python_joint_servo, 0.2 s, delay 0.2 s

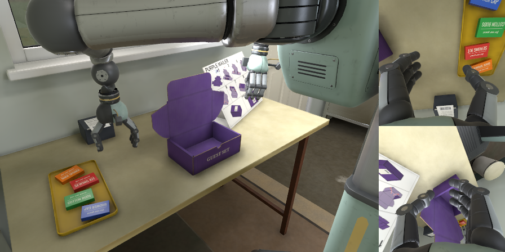R joints 105 42 -112 133 -64 1 30, 385 -120 205, 0 18 -98, -86 51 9, 30, tips 0 -25 145, 23 23 147, 0 23 146, -23 23 147. L joints 87 60 -103 95 -75 -3 21, 510 386 123, 0 1 -100, 25 97 1, 88, tips 0 54 145, 23 -52 147, 0 -52 146, -23 -52 147. Torso joints 770. Base. Camera -186 631 544, 70 -55 -46, -62 -78 -2
right.servo_j([1.840, 0.725, -1.946, 2.315, -1.116, 0.016, 0.531])
right.gripper.move(0.030)
right.move_thumb(0.000, -0.025, 0.145)
right.move_index(0.023, 0.023, 0.147)
right.move_middle(0.000, 0.023, 0.146)
right.move_ring(-0.023, 0.023, 0.147)
left.servo_j([1.526, 1.041, -1.796, 1.662, -1.313, -0.057, 0.362])
left.gripper.move(0.088)
left.move_thumb(0.000, 0.054, 0.145)
left.move_index(0.023, -0.052, 0.147)
left.move_middle(0.000, -0.052, 0.146)
left.move_ring(-0.023, -0.052, 0.147)
torso.move(0.770)
base.move(0.000, 0.000, 0.000)

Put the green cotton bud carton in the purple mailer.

right.move_thumb(0.000, -0.024, 0.145)
right.move_ring(-0.023, 0.023, 0.146)
left.servo_j([1.488, 1.140, -1.809, 1.580, -1.259, -0.048, 0.183])
left.move_thumb(0.000, 0.053, 0.145)
left.move_index(0.023, -0.051, 0.147)
left.move_ring(-0.023, -0.051, 0.147)
